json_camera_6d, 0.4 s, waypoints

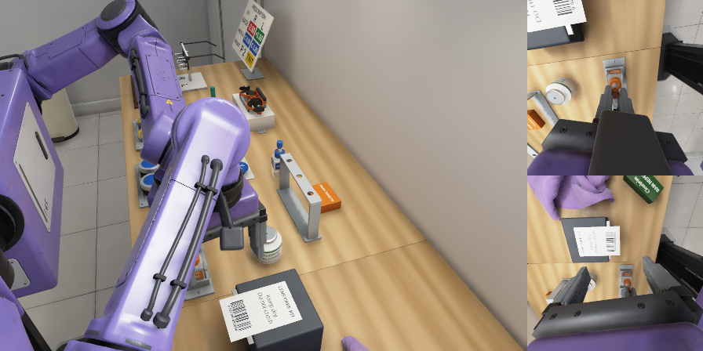R -57 120 562, 2 79 61, -89 29 -35, 94. L -131 117 696, 1 79 61, -100 1 1, 14. Base. Camera 626, -1 -79 -61
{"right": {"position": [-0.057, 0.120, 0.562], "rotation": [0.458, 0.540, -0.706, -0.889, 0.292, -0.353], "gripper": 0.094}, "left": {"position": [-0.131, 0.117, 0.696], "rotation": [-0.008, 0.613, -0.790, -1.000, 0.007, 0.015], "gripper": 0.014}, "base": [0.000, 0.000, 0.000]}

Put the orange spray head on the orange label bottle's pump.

{"right": {"position": [-0.057, 0.120, 0.562], "rotation": [0.458, 0.540, -0.706, -0.889, 0.292, -0.353], "gripper": 0.094}, "left": {"position": [-0.131, 0.122, 0.699], "rotation": [-0.007, 0.617, -0.787, -1.000, 0.006, 0.014], "gripper": 0.025}, "base": [0.000, 0.000, 0.000]}
